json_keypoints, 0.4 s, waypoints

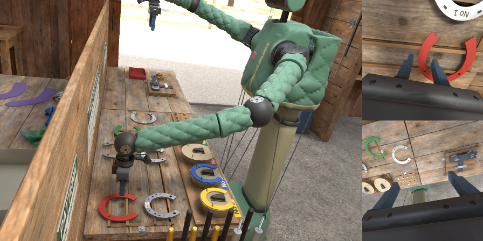R 756 -269 1369, 0 0 -100, 0 -100 0, 110. L 915 630 889, 0 0 -100, 14 99 0, 40. Base. Camera 976 1531 1664, -24 -86 -44, -97 19 15
{"right": {"points": [756.6, -268.4, 1489.5, 756.2, -203.7, 1369.3, 756.2, -333.7, 1369.6]}, "left": {"points": [914.9, 630.3, 1009.4, 919.0, 659.9, 889.4, 910.5, 600.2, 889.5]}, "base": [0.0, 0.0, 0.000]}

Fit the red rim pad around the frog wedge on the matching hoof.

{"right": {"points": [755.7, -268.2, 1490.2, 755.3, -203.4, 1370.1, 755.3, -333.4, 1370.4]}, "left": {"points": [913.3, 630.8, 983.8, 917.6, 660.2, 863.7, 908.3, 600.6, 863.9]}, "base": [-0.1, 0.0, 0.000]}
